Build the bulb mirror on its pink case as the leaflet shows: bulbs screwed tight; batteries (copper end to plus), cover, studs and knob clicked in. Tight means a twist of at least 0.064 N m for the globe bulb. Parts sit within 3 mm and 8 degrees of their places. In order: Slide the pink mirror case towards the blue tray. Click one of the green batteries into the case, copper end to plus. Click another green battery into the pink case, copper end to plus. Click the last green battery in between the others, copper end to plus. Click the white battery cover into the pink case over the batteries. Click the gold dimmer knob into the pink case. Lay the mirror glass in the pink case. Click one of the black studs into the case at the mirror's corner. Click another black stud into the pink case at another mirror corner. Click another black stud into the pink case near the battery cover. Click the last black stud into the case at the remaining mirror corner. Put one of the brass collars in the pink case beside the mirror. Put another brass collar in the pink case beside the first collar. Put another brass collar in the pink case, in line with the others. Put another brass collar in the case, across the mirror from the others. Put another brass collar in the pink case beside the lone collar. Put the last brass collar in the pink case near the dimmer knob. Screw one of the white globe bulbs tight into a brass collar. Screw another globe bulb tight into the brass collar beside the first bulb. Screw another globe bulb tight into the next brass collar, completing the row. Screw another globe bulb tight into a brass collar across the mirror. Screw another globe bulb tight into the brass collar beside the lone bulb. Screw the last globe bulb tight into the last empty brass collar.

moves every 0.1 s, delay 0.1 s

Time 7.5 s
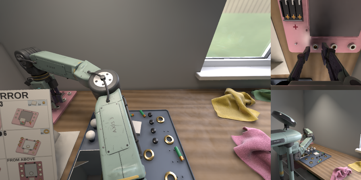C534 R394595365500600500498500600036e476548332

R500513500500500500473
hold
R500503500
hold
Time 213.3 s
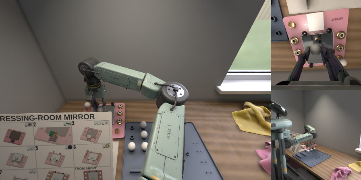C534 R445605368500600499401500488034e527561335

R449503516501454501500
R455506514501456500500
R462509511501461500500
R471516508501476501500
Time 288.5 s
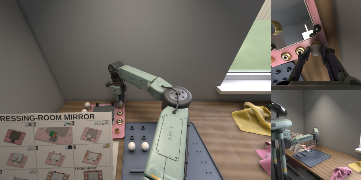C534 R474619396500600500548500588034e537564332

R500500501500558500500
R500500501500556500500
R500500501500557500500
R500500501500558500500
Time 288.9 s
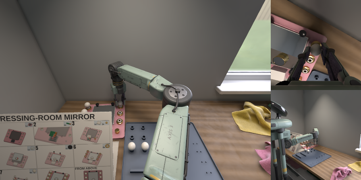C534 R474619396500600500597500525034e537561331

R500500501500558500500
R501500501500558500500
R501500501500558500500
R501500501500558500500
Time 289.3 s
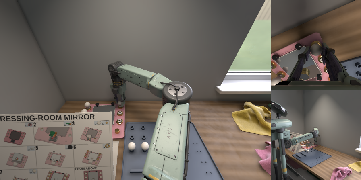C534 R474620396500600500583500445034e536558331

R501500500500557500500
R501500500500558500500
R501500500500557500500
R501500500500555500500
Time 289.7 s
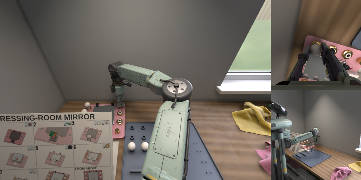C534 R474620396500600500527500404034e536555330

R501500500500539500500
R501500500500517499500
hold
hold
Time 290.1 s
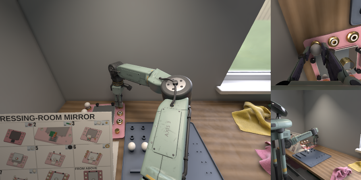C534 R474620396500600500482500402034e535552330

R501500500500512500500
R501500500500522500500
R501500500500518500500
hold
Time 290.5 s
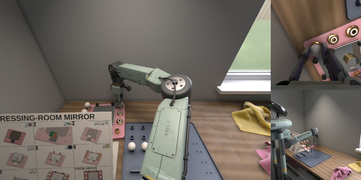C534 R474620396500600500463500407035e534551329

hold
hold
R500500500500501500510
hold
hold
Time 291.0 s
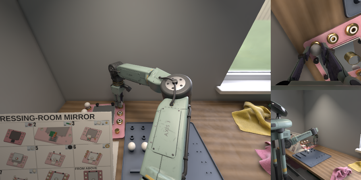C534 R474620396500600500462500407034e534551329

hold
hold
hold
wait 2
R500488500500498500500
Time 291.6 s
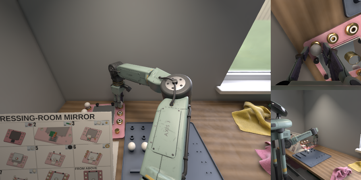C534 R474620396500600500461500408044e534551329

R501476498500493500500
R506469487500479500500
R512471475500464500500e525501488
R517479468500453500500e534508485
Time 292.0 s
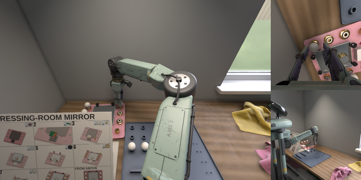C534 R476609391500600500488500401044e539547326

R519488467500449500500e534509484
R520495463499450500500
R521498458499450500500
R524499453499448500500
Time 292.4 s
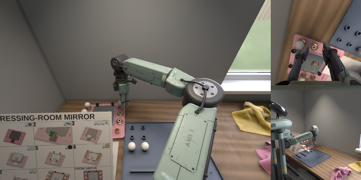C534 R485605376500600501557501418044e554550317

R525500451499449500500
R525501450499449500500
R526501450499449499500e534519469
R526500450499448499500
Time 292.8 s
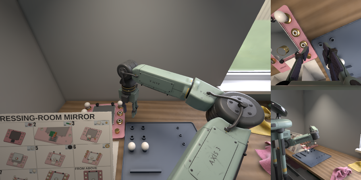C534 R494605358500600501595501468044e565553308

R526500451499449500500e529512462
R524502453499449500500e526508460
R522503457499450500500e522505460
R519505463499451499500e518505464
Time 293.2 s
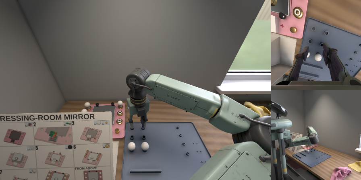C534 R504605339500600501592500539044e578559292

R517508467499456499500e515503465
R514515472498473500500e511500468
R511520477e509503473
R506515487e506504484
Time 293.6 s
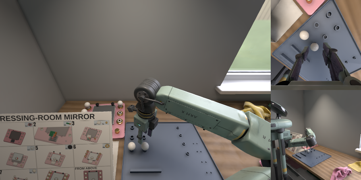C534 R511611325500600500561500579044e586561275

R502506495500500500500
hold
hold
hold
R501513501
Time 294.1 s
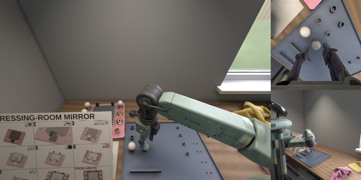C534 R512612323500600500561500579044e586561273

R501525501
R500525500
R500517500500500500487
R500509500
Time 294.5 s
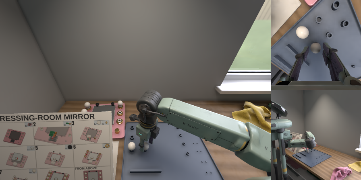C534 R512620323500600500561500579044e587565273

hold
hold
hold
hold
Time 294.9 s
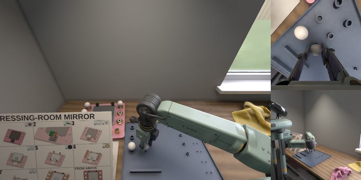C534 R512622323500600500561500579034e587566273

R500488500500496500495
R499476502500490500500
R497469507500476500500
R495469513500462500500
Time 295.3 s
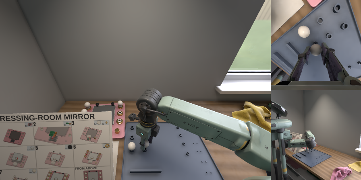C534 R512616324500600500553500585034e587564274

R493474521500453500500e490488522
R490481527500451500500e487486527
R487489533500452500500e484484530
R485494539500452500500e483495536
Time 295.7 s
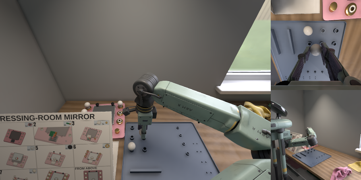C534 R508606333500600500490500600034e583561282

R483498543501451500500e480504541
R480500543501452500500e478498538
R478500542501452500500e475494536
R475500541501451500500e473501538
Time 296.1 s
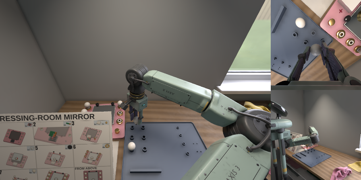C534 R500605352500600499423501564034e572558301

R472501539501451500500
R470501537501452500500e470501534
R469501534501452500500e469494529
R470501532501453500500e469498527
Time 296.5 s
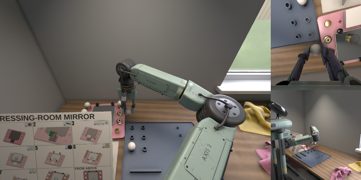C534 R489605366500600499400500509034e563560313

R472505529501452501500e472507525
R476509524501456501500
R481516519501471500500
R485521515
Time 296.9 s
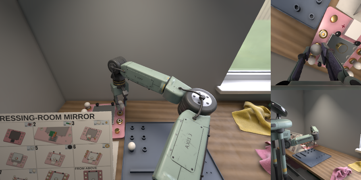C534 R477609378500600499416500445034e549562325

R491516508
hold
hold
hold
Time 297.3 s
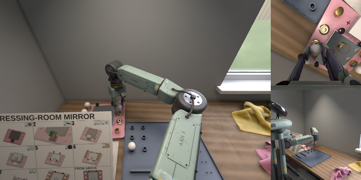C534 R475613380500600500417500444034e547564327

hold
R500505500500492500500
R501510500500485500500
R501511501500488500500
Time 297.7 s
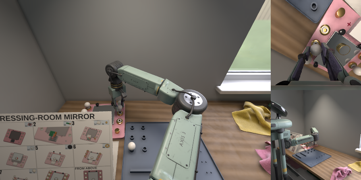C534 R475615380500600500423500436034e547565327

R500508500
R499506500
R500505500500504500500
R500504500500524500500
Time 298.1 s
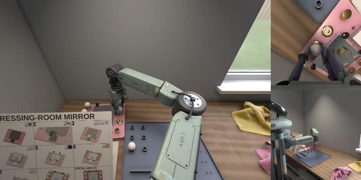C534 R475617380500600500425500433034e547567327

R501502500500546500500
R501502500500558500500
R501502500500561500500
R501502500500561500500
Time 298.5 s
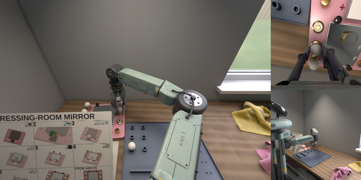C534 R475617380500600500400500491034e547565327

R501502500500562500500
R501502500500562500500
R500502500500561500500
R500502500500561500500
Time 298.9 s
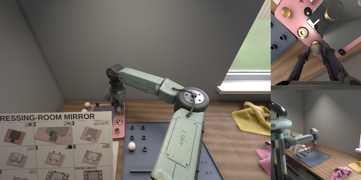C534 R475618380500600500437500578034e547561326

R500502500500563500500
R500502500500561500500
R500502500500561500500
R500502500500562500500
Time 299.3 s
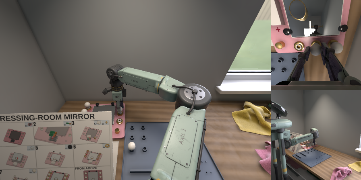C534 R475618380500600500519500598034e547556325

R500502500500563499500
R500502500500562499500
R500502500500562500500
R500502500500563500500e499495499
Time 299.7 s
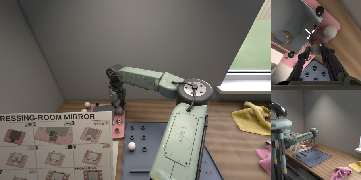C534 R475618380500600500582500557034e546552324

R500502500500562500500e500502501
R500502500500561500500
R500502501500561500500e500505502
R500502501499562500500
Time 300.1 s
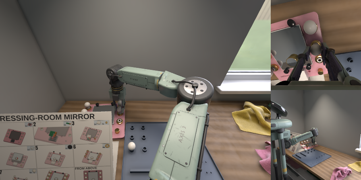C534 R475618380500600500596500473034e546550323

R500502501499561500500e499499500
R500502501500561500500e500503501
R500502501500561500500
R501502501500561500500e498496500
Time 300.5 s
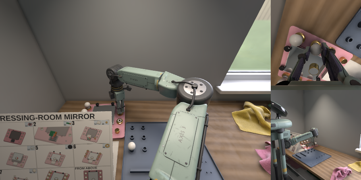C534 R475618380500600500541500409034e546551324

R501502501500558500500
R501502500500536500500
R500502500500515500500
hold
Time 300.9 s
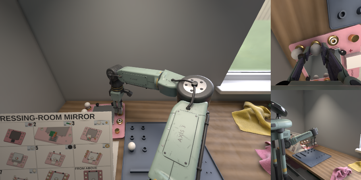C534 R475618380499600500476500403034e545548323

hold
R500500500500500500500
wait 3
R500500500500500500510
R500500500500500500508
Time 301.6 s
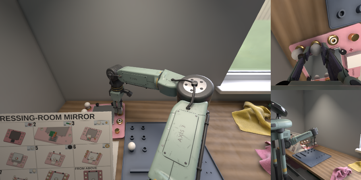C534 R475618380500600500476500403035e545548323

hold
hold
R500500500500498500500
R500500500500481500500
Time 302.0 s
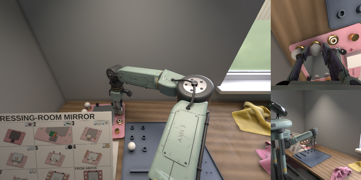C534 R475618380499600500476500403042e545548323

R501500500500460499500
R501500500500446499500
R500500500500444500500
R500500500500443500500
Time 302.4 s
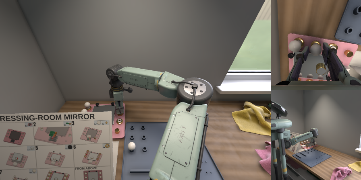C534 R475618380500600500534500406042e546551324

R500500500500443500500
R500501500500443500500
R500500500500443500500
R500500500500443500500
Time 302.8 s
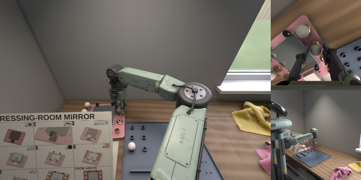C534 R475618380500600500592500461042e547556325

R500500500500443500500
R500501500500444500500
R500500500500443500500
R499500500500443500500
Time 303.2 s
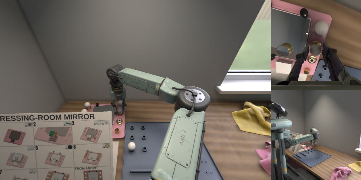C534 R475618380500600500587500549042e548561326

R500500500500443500500e500512503
R500500500500443500500
R500500500500443500500
R500500500500442500500
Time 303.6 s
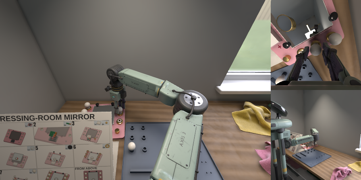C534 R475618380500600500533500594042e548565326

R500500500500443500500
R500500500500442500500
R500500500500442500500
R500501500500444500500
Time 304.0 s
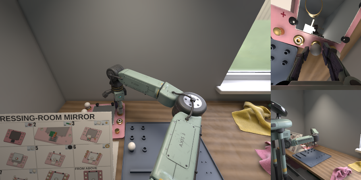C534 R475618380500600500444500583042e548568327

R500501500500444500488
R500500500500460500500
R500499500500483500500
hold
